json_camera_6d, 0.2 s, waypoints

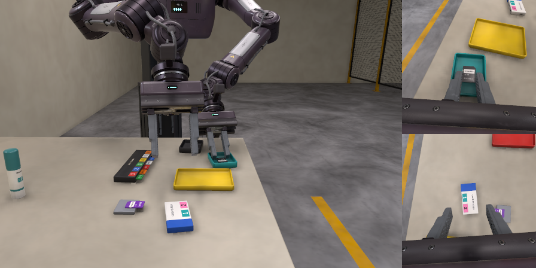R -46 27 565, 7 97 -24, -99 4 -14, 58. L 50 50 820, 13 82 -56, -99 5 -15, 23. Camera 294, 0 -96 -28
{"right": {"position": [-0.046, 0.027, 0.565], "rotation": [0.131, -0.247, -0.960, -0.989, 0.040, -0.145], "gripper": 0.058}, "left": {"position": [0.050, 0.050, 0.820], "rotation": [0.094, -0.569, -0.817, -0.987, 0.053, -0.151], "gripper": 0.023}}

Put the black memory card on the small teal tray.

{"right": {"position": [-0.046, 0.026, 0.564], "rotation": [0.132, -0.247, -0.960, -0.989, 0.038, -0.145], "gripper": 0.058}, "left": {"position": [0.050, 0.050, 0.821], "rotation": [0.094, -0.569, -0.817, -0.987, 0.052, -0.150], "gripper": 0.027}}
